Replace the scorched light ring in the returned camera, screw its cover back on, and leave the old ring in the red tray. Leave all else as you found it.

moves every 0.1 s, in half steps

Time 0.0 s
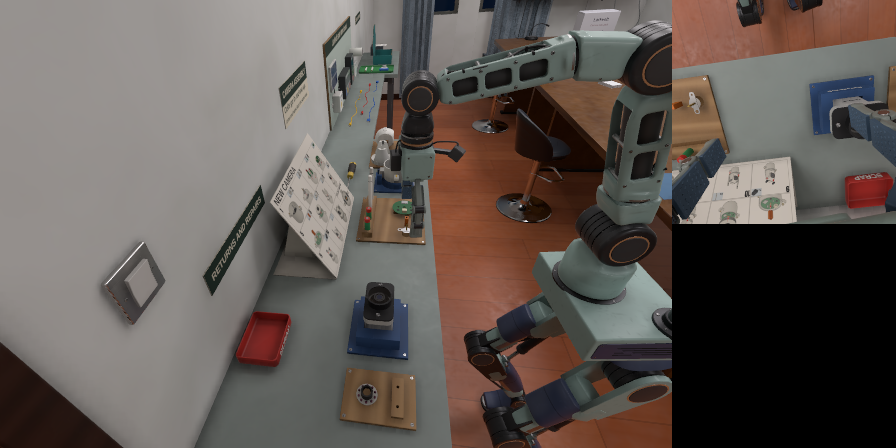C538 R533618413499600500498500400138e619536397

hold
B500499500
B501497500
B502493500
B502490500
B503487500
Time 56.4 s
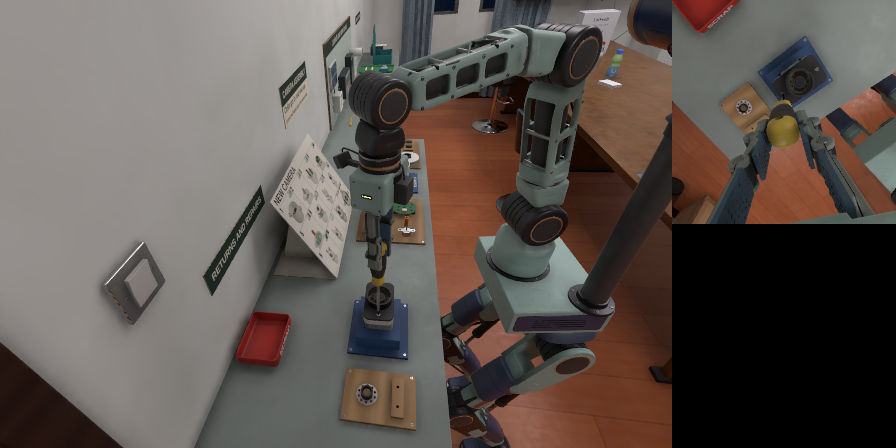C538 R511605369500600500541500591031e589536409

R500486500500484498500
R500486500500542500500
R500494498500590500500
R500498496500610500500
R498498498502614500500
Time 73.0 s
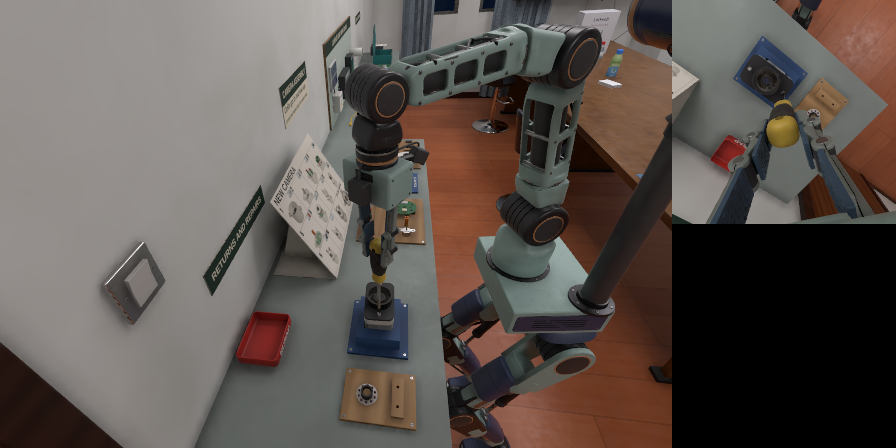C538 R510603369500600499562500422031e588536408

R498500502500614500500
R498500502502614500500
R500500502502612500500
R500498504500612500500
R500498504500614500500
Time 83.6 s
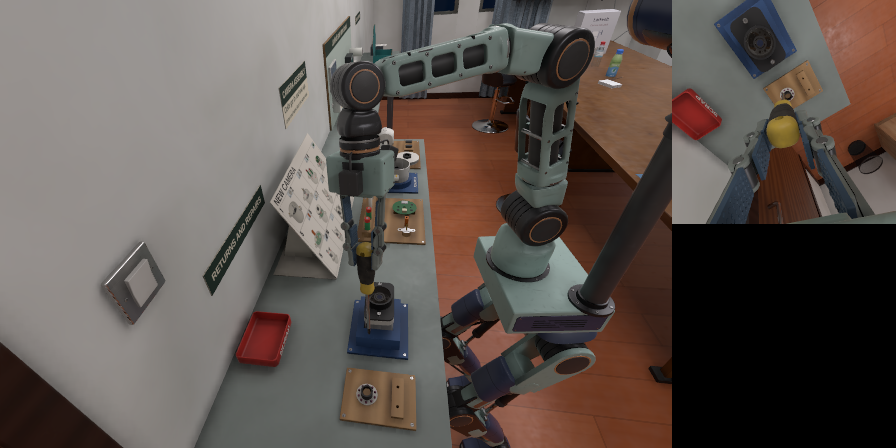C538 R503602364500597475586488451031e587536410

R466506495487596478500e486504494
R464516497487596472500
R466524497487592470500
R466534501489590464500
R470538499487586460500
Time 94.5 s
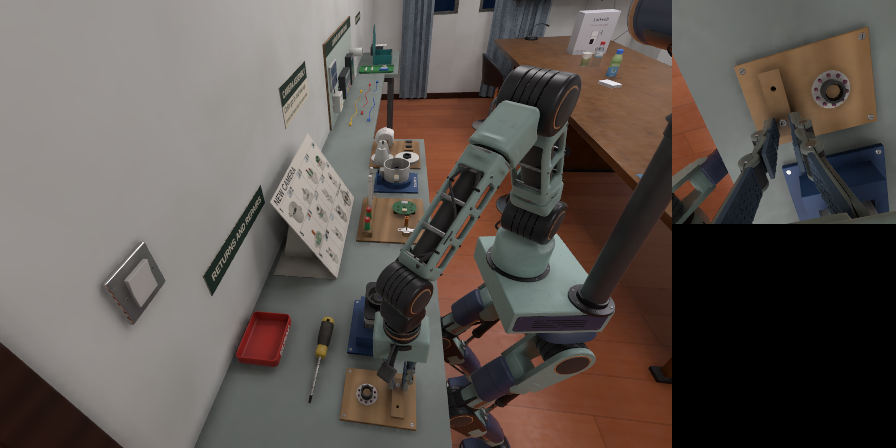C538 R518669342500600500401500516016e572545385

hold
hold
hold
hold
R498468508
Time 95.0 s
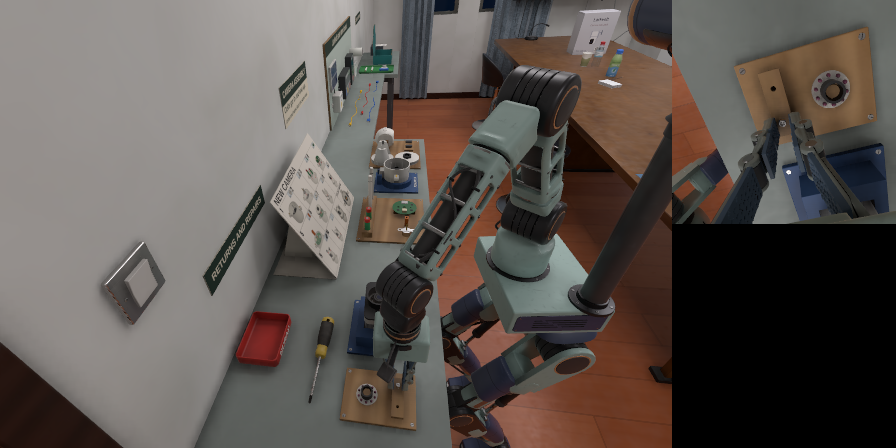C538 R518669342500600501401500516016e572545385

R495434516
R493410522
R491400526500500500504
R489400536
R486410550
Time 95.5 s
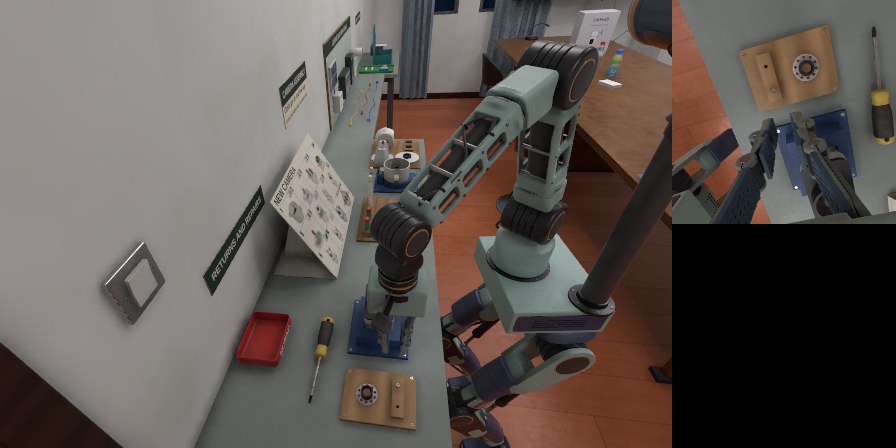C538 R516644349499600500401499516020e581539395

R478442573500500498500
R473474589
R477502577
R484512556
R491512528
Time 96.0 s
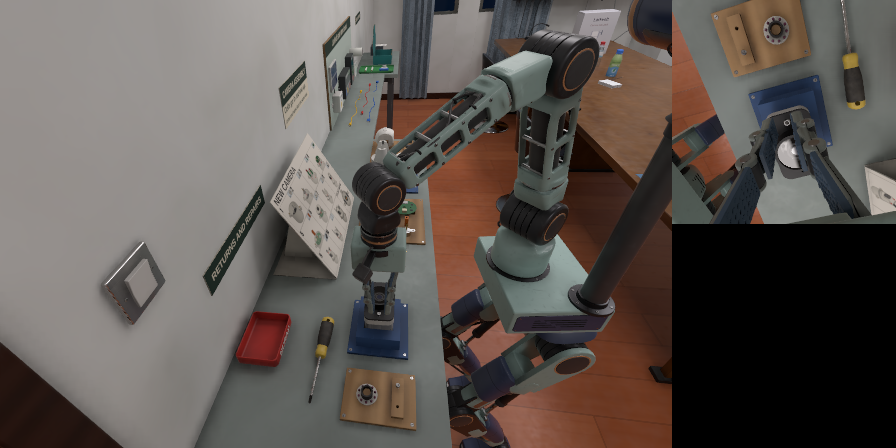C538 R510640368500600500401500516020e584537402

hold
hold
hold
R500516498
R500530498
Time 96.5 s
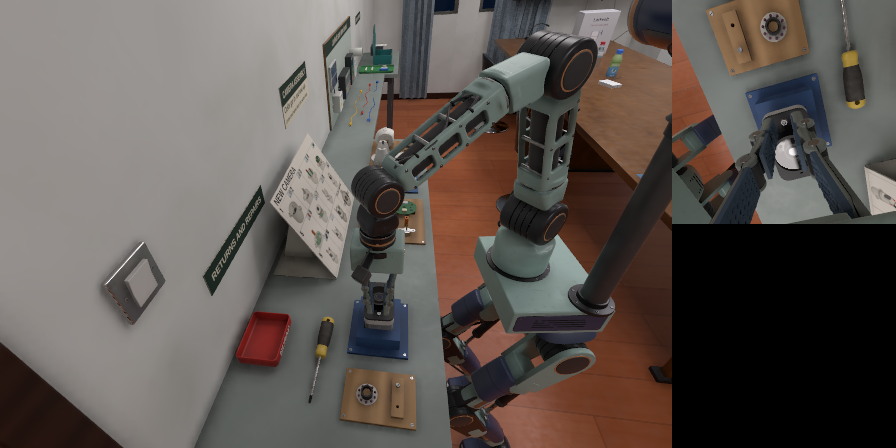C538 R510642368500600500401500516020e584537402

R502532500
R502524500
R500514500
hold
hold
R500500500500500500480
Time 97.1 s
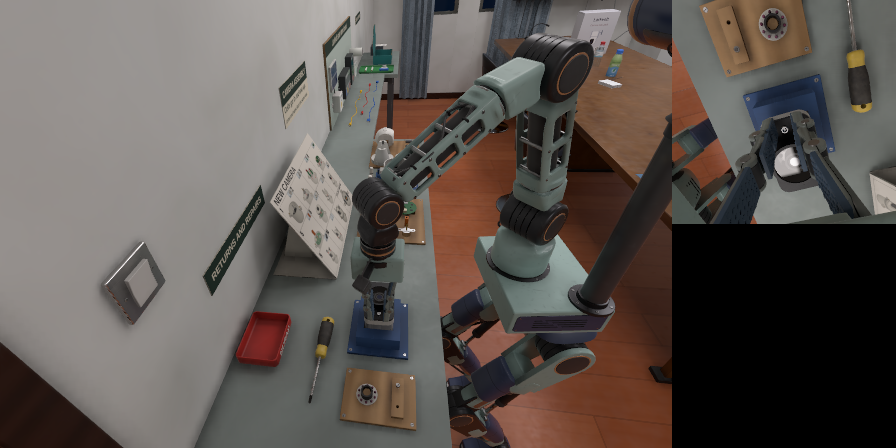C538 R510647368500600500401500516020e582538401

hold
hold
hold
hold
hold
hold
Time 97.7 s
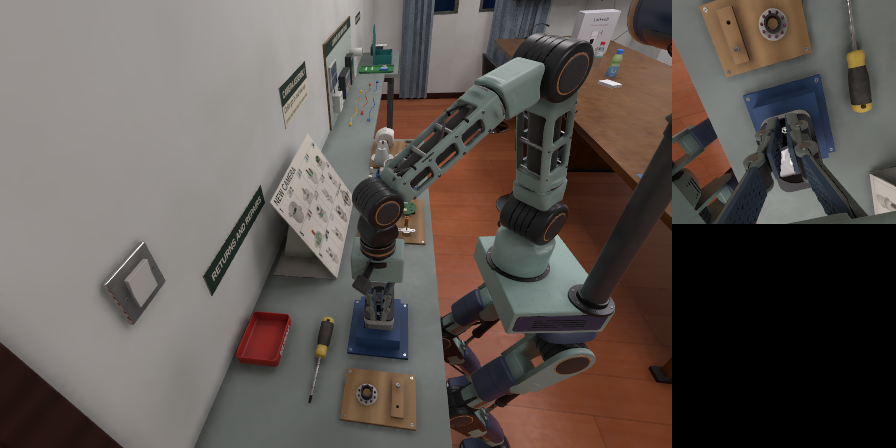C538 R510647368500600500401500516008e582538401

R500496500
R500492500
hold
hold
hold
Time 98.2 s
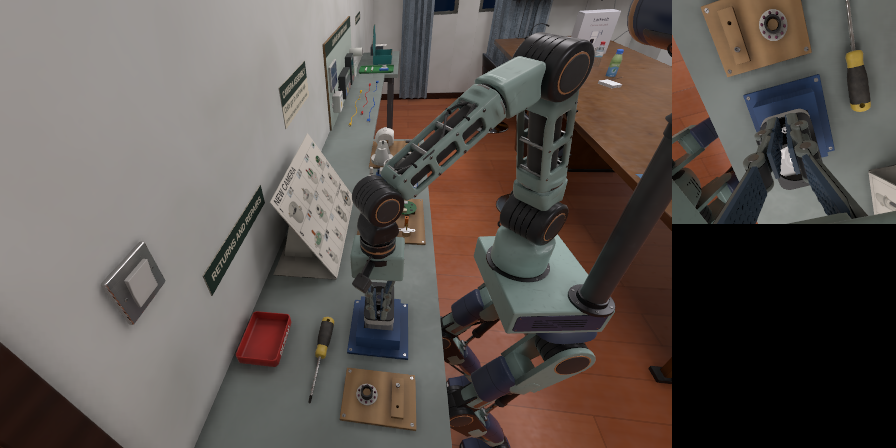C538 R510646368500600500401500516008e582538401

R500486500
R500472496
R503458478
R507456456
R510470428
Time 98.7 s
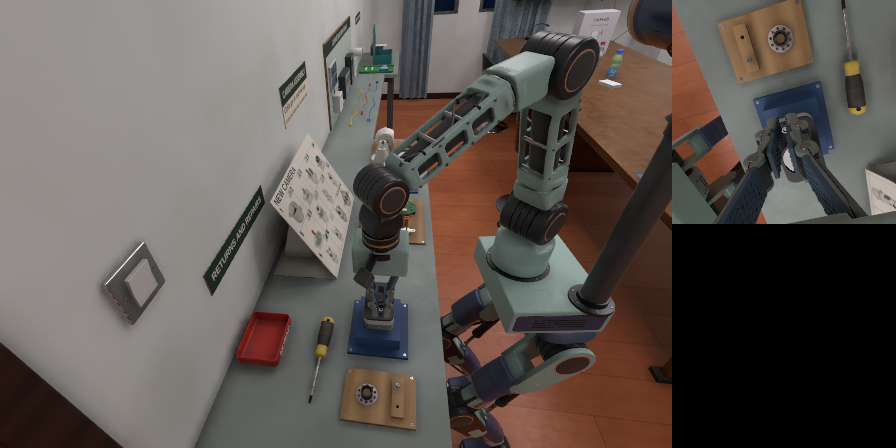C538 R511637362500600500401500516008e584537401

R513492408
R513510400
R515524404
R513550422
R510574438
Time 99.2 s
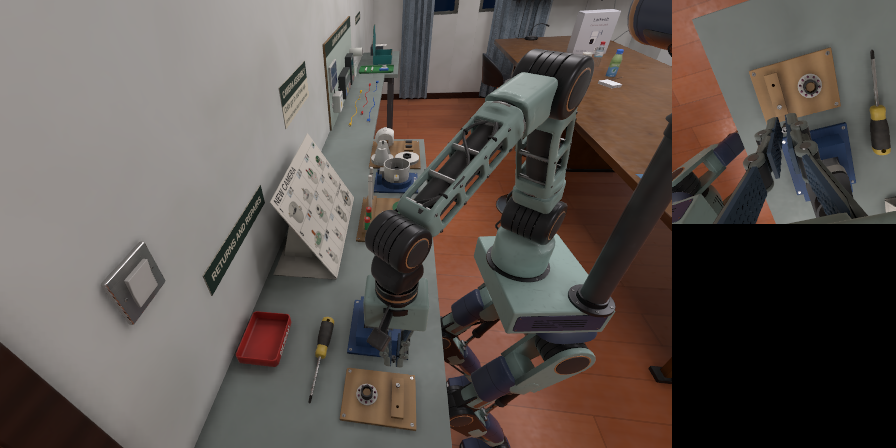C538 R515644338500600501401500516008e578541391

R508586450
R507588458
R505578472
R502560488
R500532498
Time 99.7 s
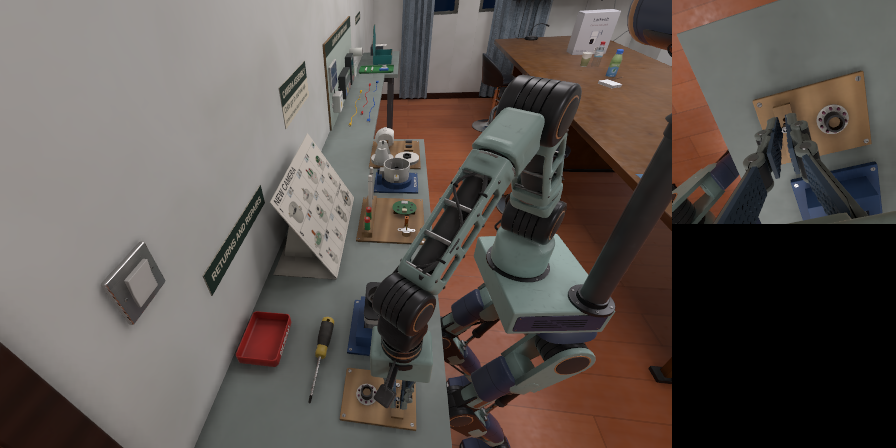C538 R516664330501600500401500516008e571548381

hold
hold
hold
R500500500
R500504500
R500510500
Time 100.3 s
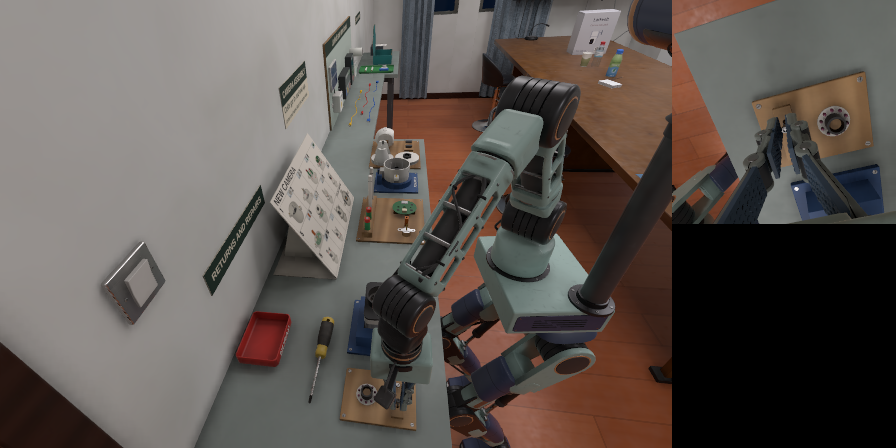C538 R516665329500600500401500516008e570548380

R500512500
R500512500
R500510500500500502500
R500512500
R500512500
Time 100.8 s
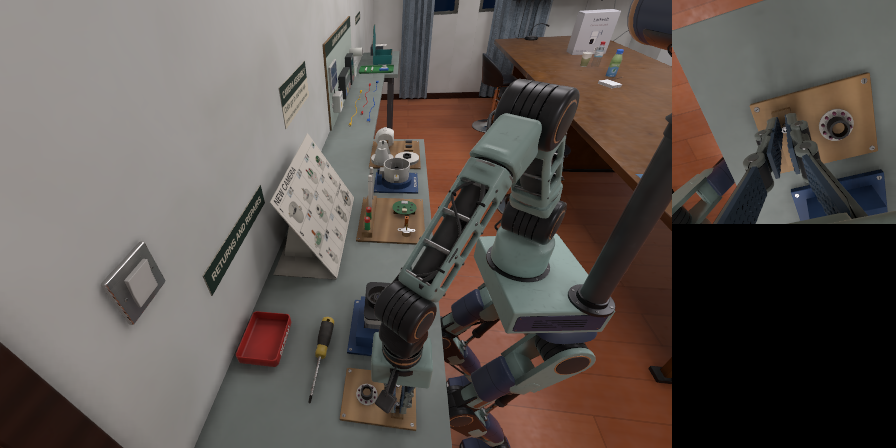C538 R516668329499600500401499516008e570549379

R500510500
R500506500
hold
hold
R500500500
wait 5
R500500500500500500510
R500500500500500500508
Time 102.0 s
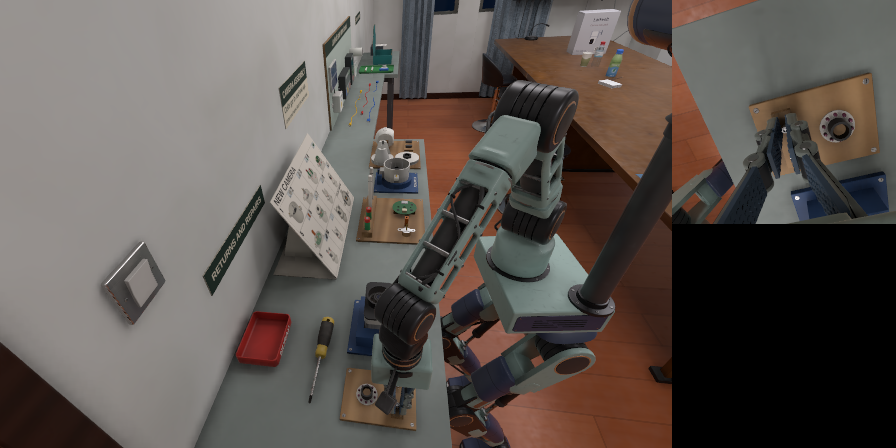C538 R516669329499600500401499516008e569549379

hold
hold
hold
hold
hold
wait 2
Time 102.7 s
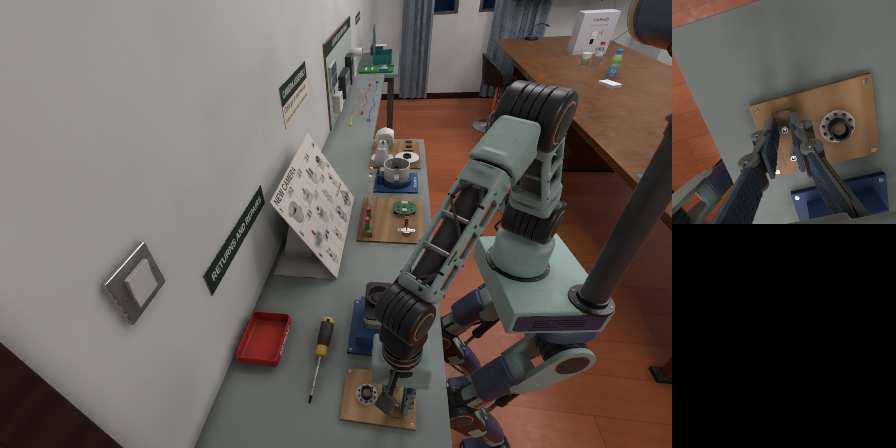C538 R516669329499600500401499516016e569549379

R500480500
R500460502
R500442514
R497430526
R497420534
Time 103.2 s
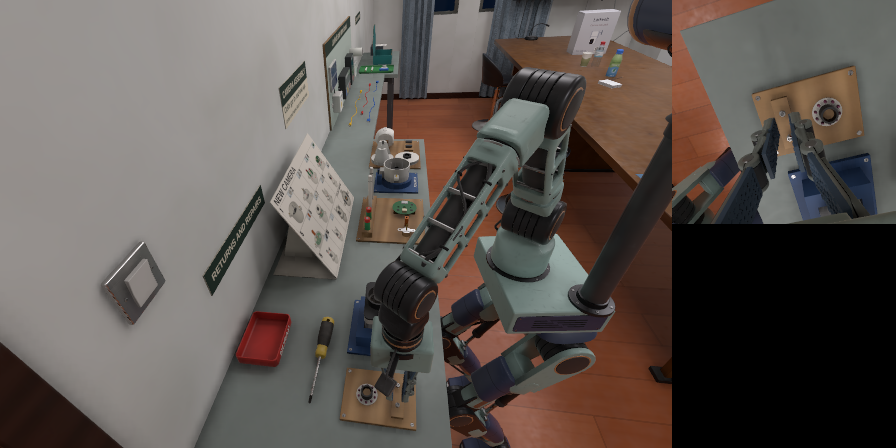C538 R516657332499600500401499516016e574545384

R495416538500500498540
R494420548502500498540
R496432562502500500540
R494458576500500500540
R493480588500500498540
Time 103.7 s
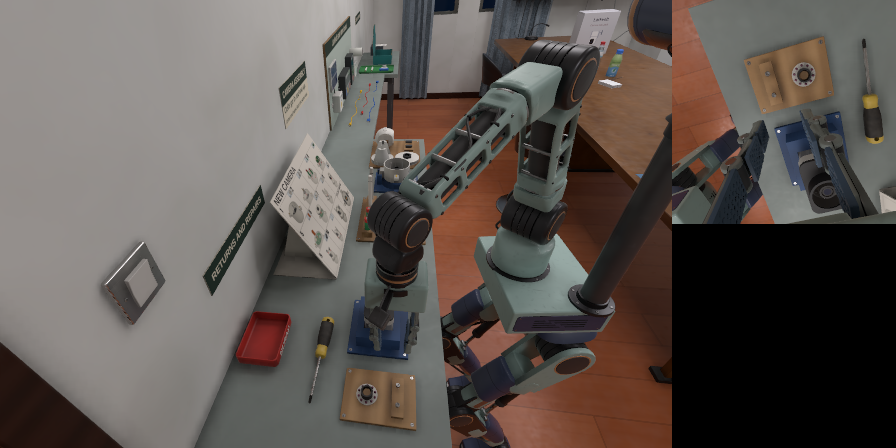C538 R515639347499600500401499516050e582539396

R491496594500500498528
R491500596
R491500598
R491500592
R494506574
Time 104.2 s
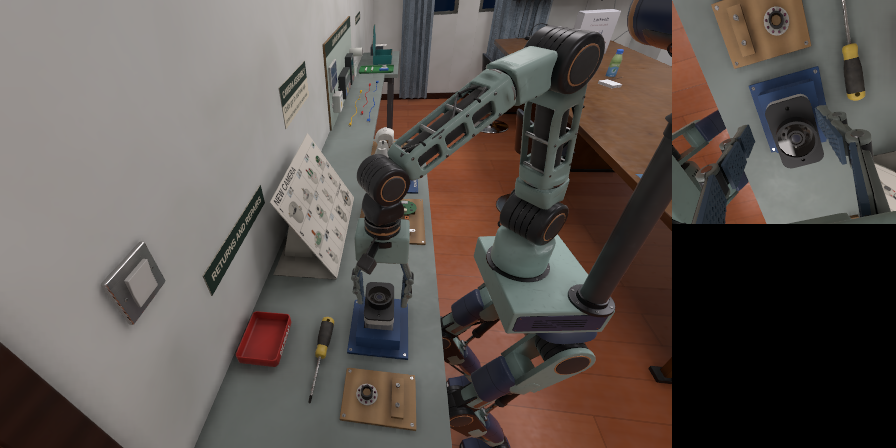C538 R512638373500600499401500516078e588536405

R496510548
R499508524
hold
hold
hold
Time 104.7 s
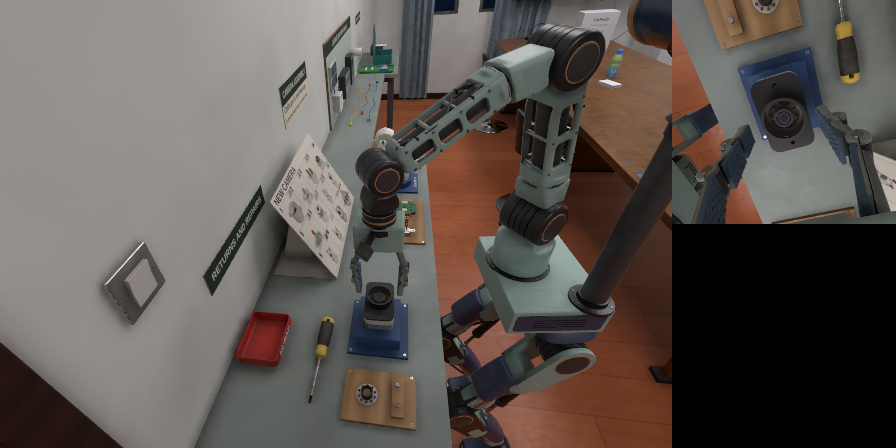C538 R512639380500600500401500516078e589536407

hold
R500516498
R498530498
R498532498
R500524500
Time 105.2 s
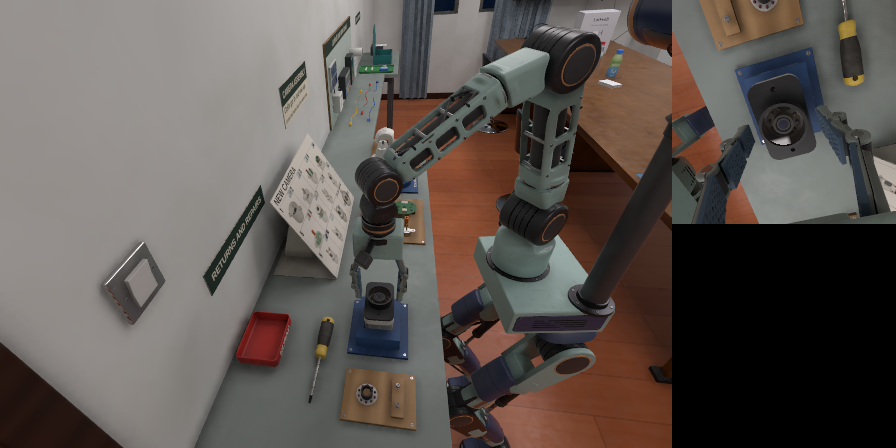C538 R511644380500600500401500516078e586536405

R502514502
hold
hold
R500500500500500500476
hold
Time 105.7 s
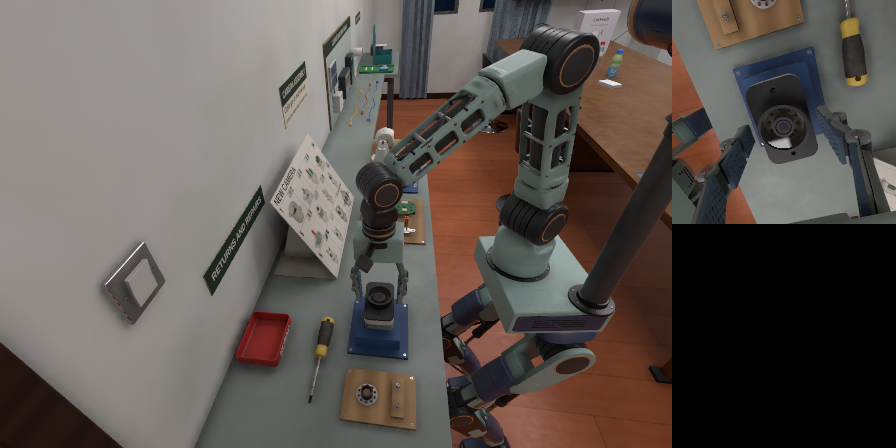C538 R512646380500600500401500516077e586536405

hold
hold
hold
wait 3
R500492498
R500484498
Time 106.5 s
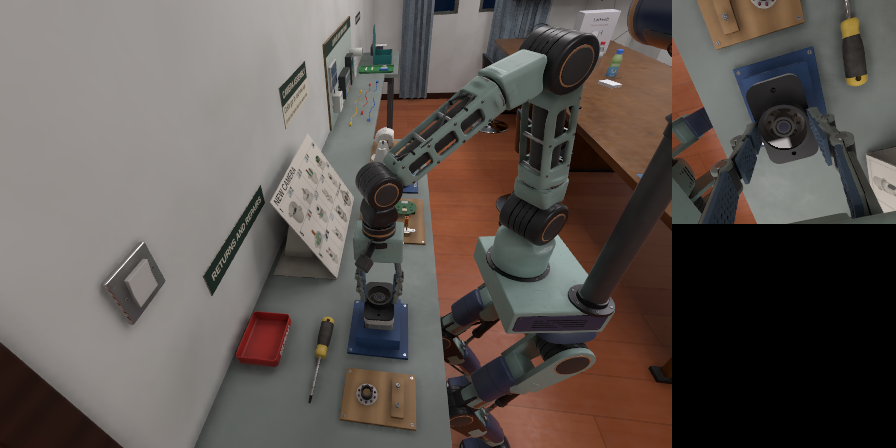C538 R512646380500600500401500516057e586536405

R500474500
R502472506
R509476530
R516482557
R523490581
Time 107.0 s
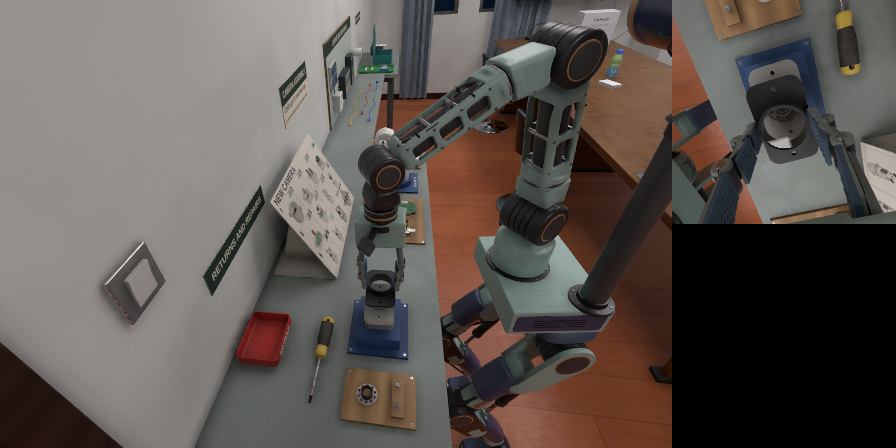C538 R513639386500600500401500516057e591535409

R525500591
R525516591
R523534583
R520558567
R516578551
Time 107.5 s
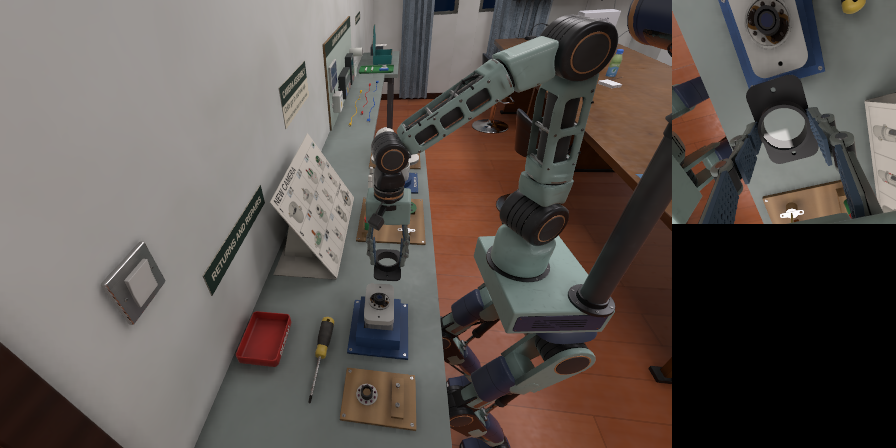C538 R520646408500600499401500516057e597534414

R513588540
R511588536
R507576526
R504564514
R502546504
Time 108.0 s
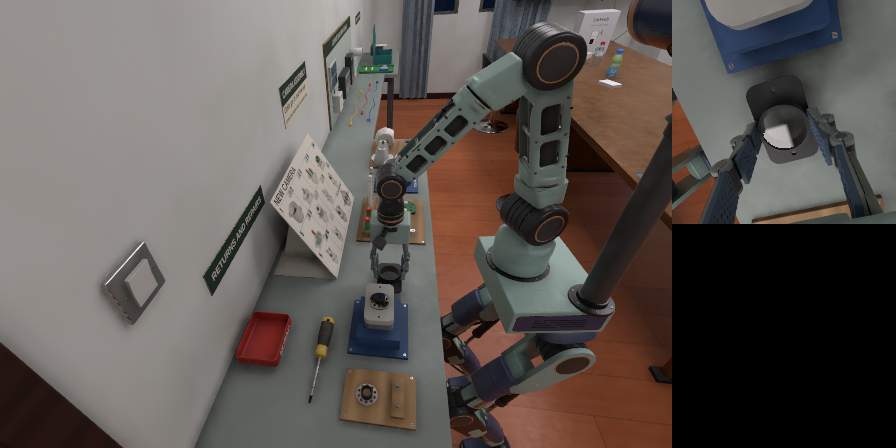C538 R522668417500600500401500516057e584536411

R500528500500500502521
R500512500
hold
hold
hold
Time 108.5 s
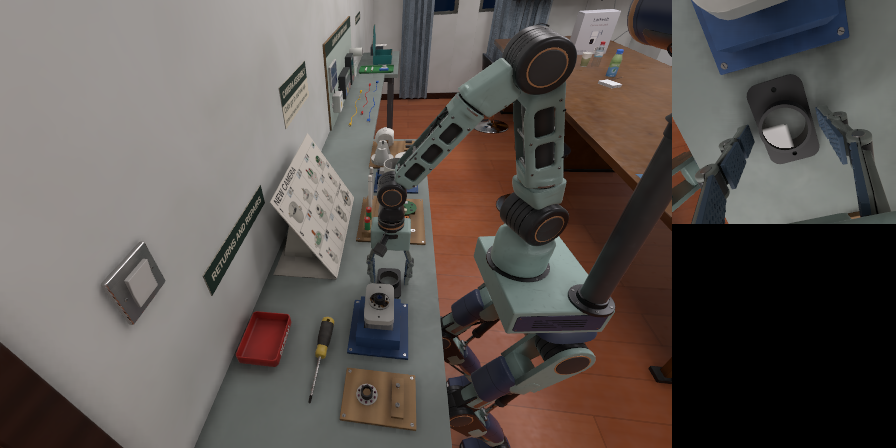C538 R522672417500600500401500516078e581537410

hold
R500478500
R500456498
R496438488
R493432476
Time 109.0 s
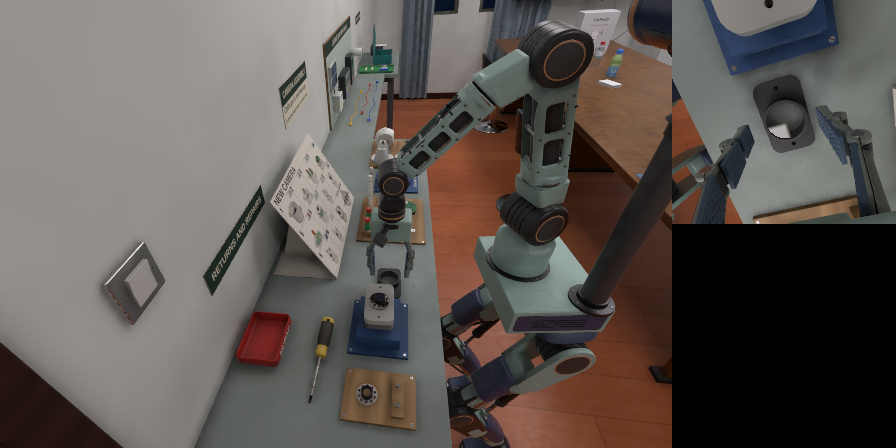C538 R521662415499600500401499516079e588536412

R489422468
R491416466500500498466
R489418458
R484426447
R478450431
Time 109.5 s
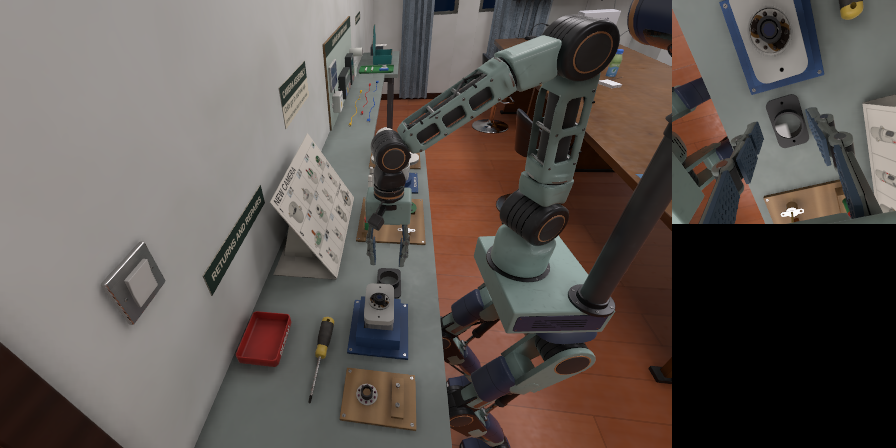C538 R518641403499600500401499516049e598534414

R475476417500500500500
R475494409
R475500411
R480504429
R486508450
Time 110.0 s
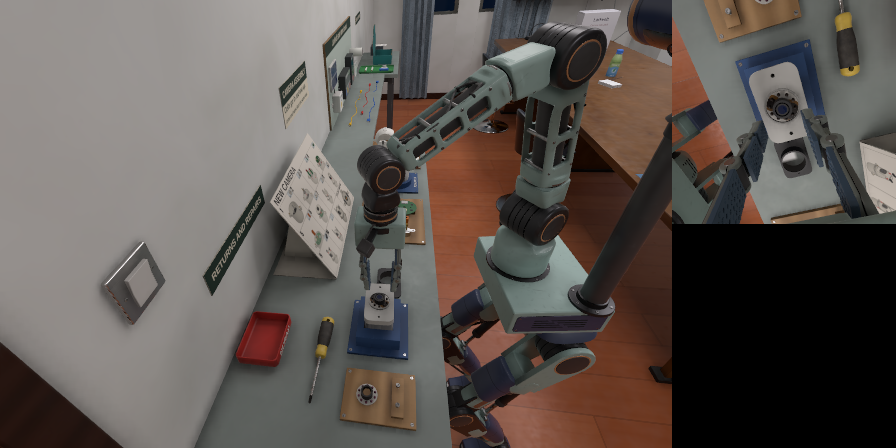C538 R512640382500600501401500516045e590535408

R493506476
R496502492
hold
R500500500500500500500
hold
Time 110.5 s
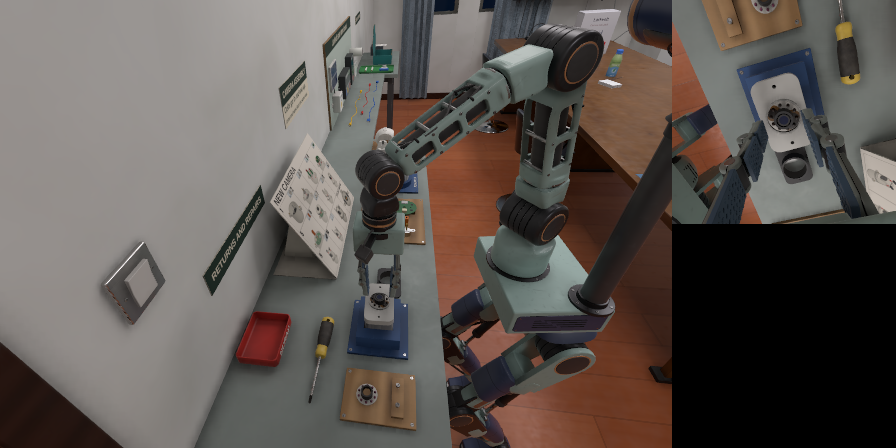C538 R512640379500600500401500516045e588536407

R500502500
R500512502
R500526502
R500528502
R500522500
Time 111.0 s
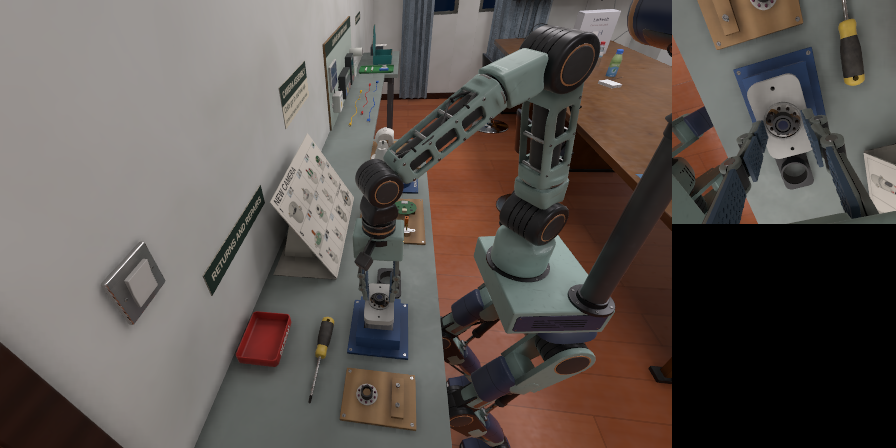C538 R511645380500600500401500516045e586536406

R502512500
hold
hold
R500500500500500500477
hold
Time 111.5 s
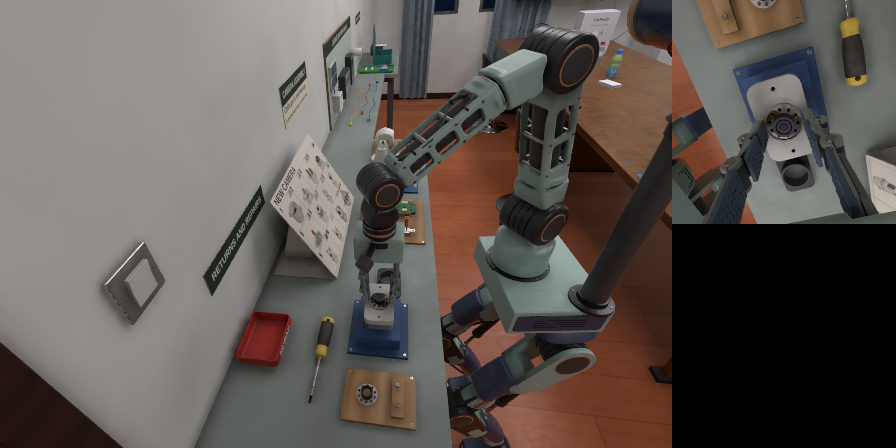C538 R512646380500600500401500516040e586536406

hold
hold
hold
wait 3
R500480500
R496464500500496500500
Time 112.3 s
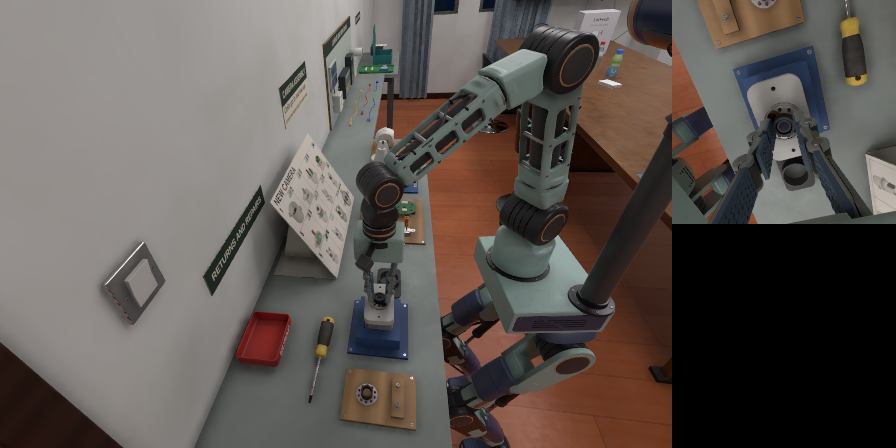C538 R512645380500600500401500516025e586536406

R474472495500476500500
R446492488500454500500
R422502487500440498500
R408502489498436500500
R402504493498438502500
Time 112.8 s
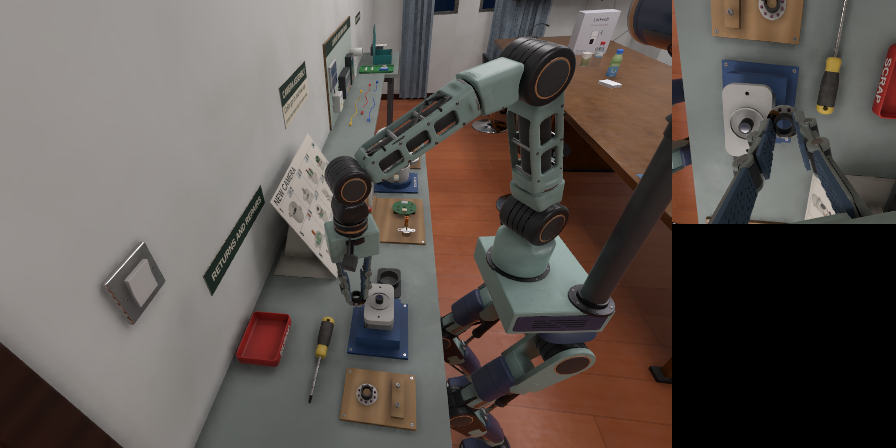C538 R496641377501600500403501474025e574540402

R398506497498442502500e421538477
R394514499500440502500
R398524499500438502500
R404534501498436502500
R404540503498434502500
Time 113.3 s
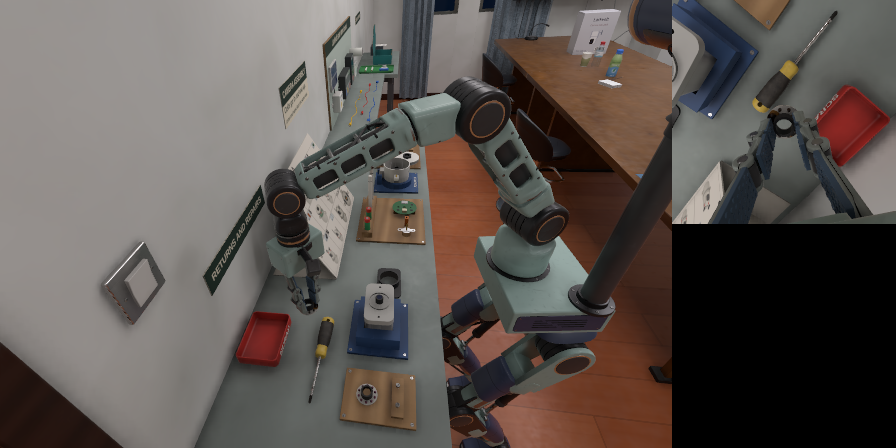C538 R469646377501600500433501425025e550554398

R408548505498434502500
R414548503498436502500
R426540504500444504500
R446530500500460504500
R472514501500478502500
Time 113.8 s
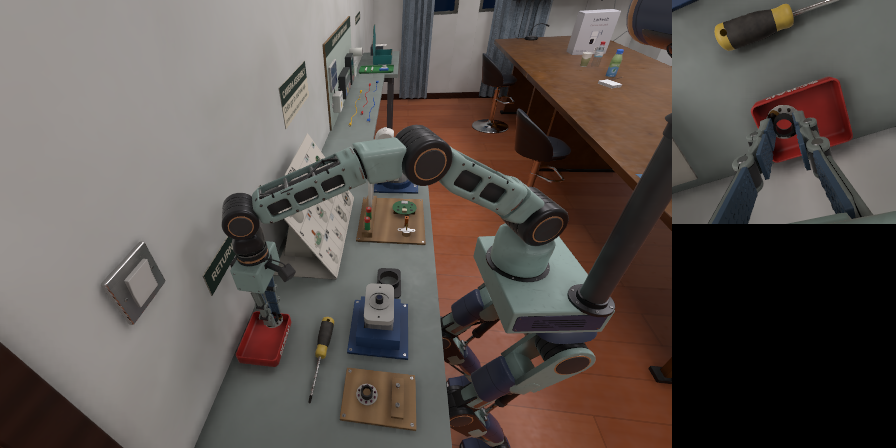C538 R448657378500600500480500402025e532573399

R490504500
hold
hold
R497522484
R491542470500498500500
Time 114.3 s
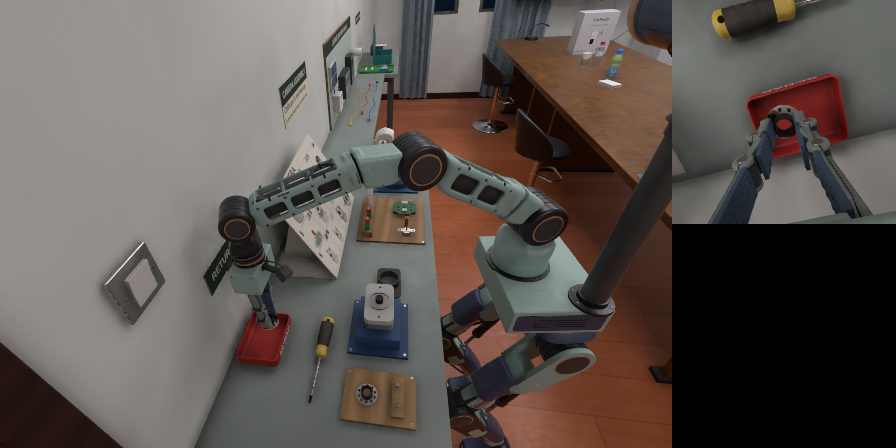C538 R446659377500600500483500401025e530576398

R489552462
R491548468500498502500
R495540478
R496528490500500500515
R500516498500500500500
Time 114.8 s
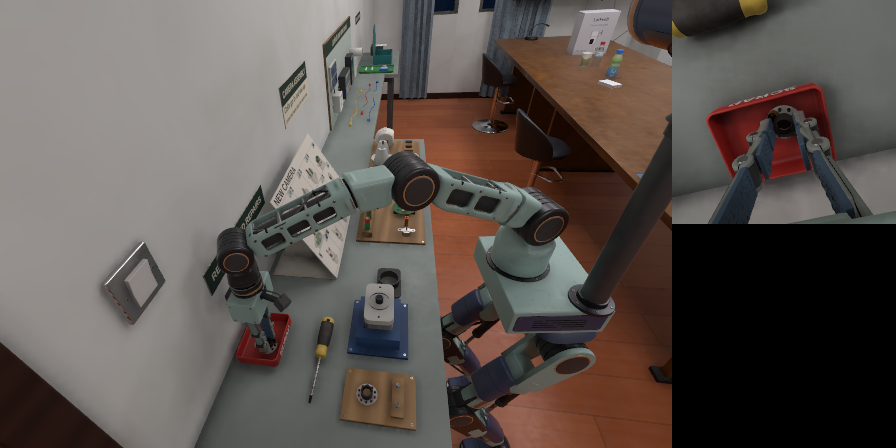C538 R444670369500600500485500401026e527583394

hold
hold
hold
hold
hold
R500484500
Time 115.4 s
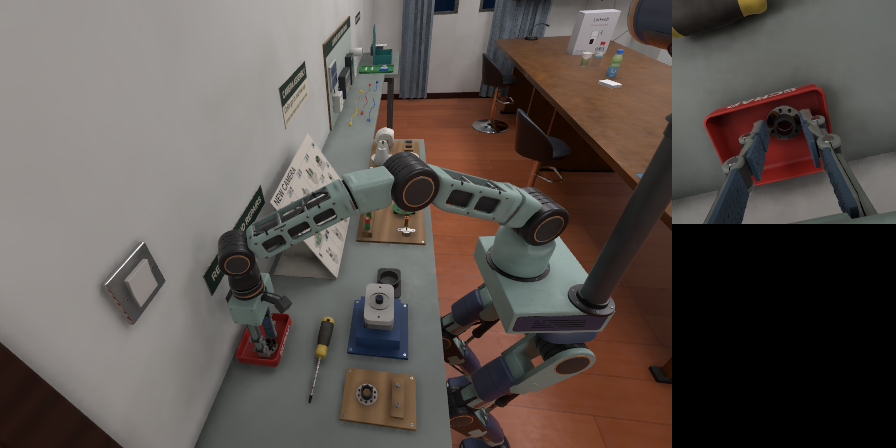C538 R444671369500600500485500401040e527583394

R500468500
R500456500
R504458498500504500500
R529474483500524500500
R557488468500544500500
